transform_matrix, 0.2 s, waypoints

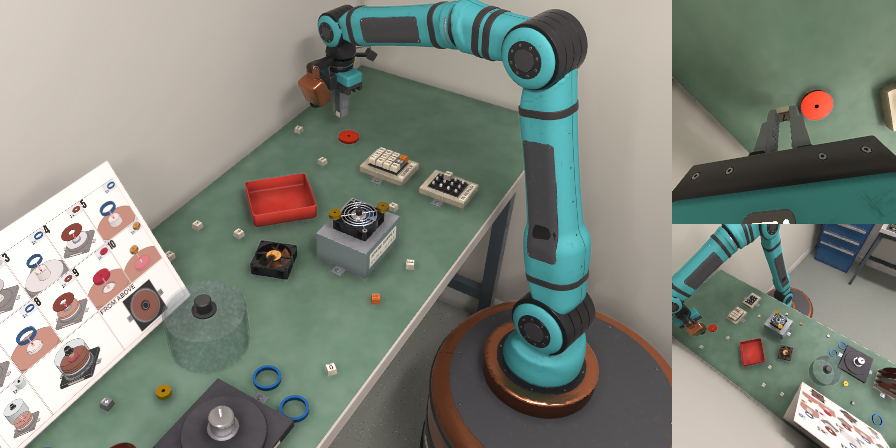R 739 -65 855, 0 0 -100, -99 14 0, 16. Base. Camera -305 1113 1817, 51 -57 -65, -75 -67 -1
matrix: -0.138 -0.990 0.002 0.739 -0.990 0.138 -0.004 -0.065 0.004 -0.002 -1.000 0.855; gripper: 0.016
base: 0.000 0.000 0.000

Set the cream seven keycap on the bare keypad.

matrix: -0.469 -0.883 0.002 0.656 -0.883 0.469 -0.005 -0.049 0.003 -0.004 -1.000 0.885; gripper: 0.011
